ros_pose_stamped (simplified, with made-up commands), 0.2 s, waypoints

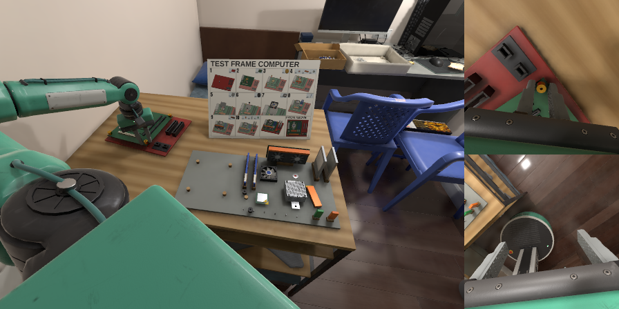R 441 -235 284, 0 0 -100, 0 -100 0, 110. L 335 675 44, 0 -1 -100, -90 43 0, 21. Base. Head 40 47. Camera 114 53 575, 52 44 -73, 64 -77 0
right_pose: {position: {x: 0.4414, y: -0.2351, z: 0.2836}, orientation: {x: 1.000, y: 0.000, z: -0.001, w: 0.000}}
right_gripper: {position: 0.1100}
left_pose: {position: {x: 0.3348, y: 0.6745, z: 0.0439}, orientation: {x: 0.536, y: -0.844, z: 0.003, w: 0.002}}
left_gripper: {position: 0.0209}
base: {forward: 0.0000, left: 0.0000, turn_left: 0.000}
head: {pan: 0.697, tilt: 0.822}

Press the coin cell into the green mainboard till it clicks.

right_pose: {position: {x: 0.4413, y: -0.2351, z: 0.2837}, orientation: {x: 1.000, y: 0.000, z: -0.001, w: 0.000}}
left_pose: {position: {x: 0.3346, y: 0.6739, z: 0.0433}, orientation: {x: 0.537, y: -0.844, z: 0.003, w: 0.003}}
base: {forward: -0.0001, left: 0.0001, turn_left: 0.000}
head: {pan: 0.694, tilt: 0.822}
